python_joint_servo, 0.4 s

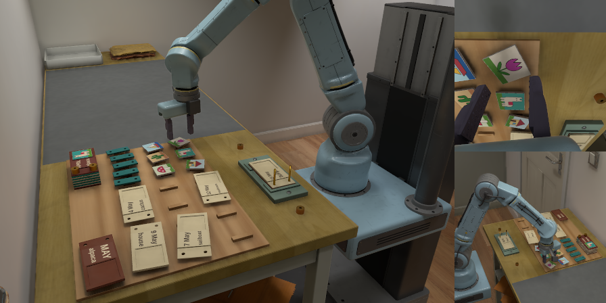R joints 23 18 -2 115 -13 54 -142, 449 -174 830, 0 0 -100, -98 -22 0, 50. Torso joints 334. Camera 714 749 1247, -34 -83 -45, -92 38 -1
arm.servo_j([0.394, 0.321, -0.033, 2.012, -0.232, 0.938, -2.476])
arm.gripper.move(0.050)
torso.move(0.334)

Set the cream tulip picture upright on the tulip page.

arm.servo_j([0.459, 0.350, 0.009, 1.976, -0.251, 0.947, -2.701])
